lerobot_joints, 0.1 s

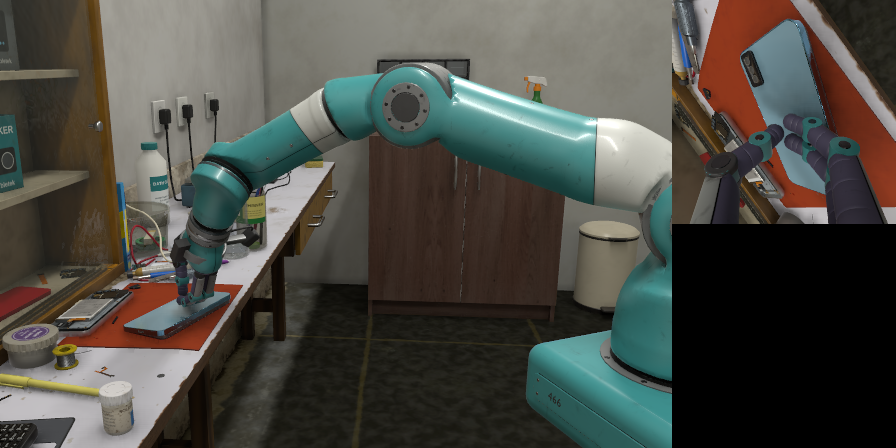R joints 43 65 54 -35 38 -148, 494 -474 39, 21 -51 -84, -32 77 -55, 0, tips 0 -7 122, 10 6 123, -10 6 123. Torso joints 435. Camera 592 433 369, -34 -91 -25, -94 35 -1
{"j1.pos": 42.9, "j2.pos": 64.5, "j3.pos": 54.0, "j4.pos": -34.6, "j5.pos": 38.4, "j6.pos": -147.7, "grip.pos": 0, "thumb_x.pos": 0.0, "thumb_y.pos": -7.3, "thumb_z.pos": 121.9, "index_x.pos": 9.7, "index_y.pos": 6.2, "index_z.pos": 123.1, "middle_x.pos": -9.7, "middle_y.pos": 6.3, "middle_z.pos": 123.1, "t1.pos": 434.7}

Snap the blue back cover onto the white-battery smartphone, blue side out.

{"j1.pos": 42.6, "j2.pos": 72.0, "j3.pos": 38.5, "j4.pos": -32.6, "j5.pos": 49.6, "j6.pos": -155.7, "grip.pos": 0, "thumb_x.pos": 0.0, "thumb_y.pos": -6.3, "thumb_z.pos": 121.9, "index_x.pos": 9.7, "index_y.pos": 5.2, "index_z.pos": 123.1, "middle_x.pos": -9.7, "middle_y.pos": 5.3, "middle_z.pos": 123.1, "t1.pos": 434.7}
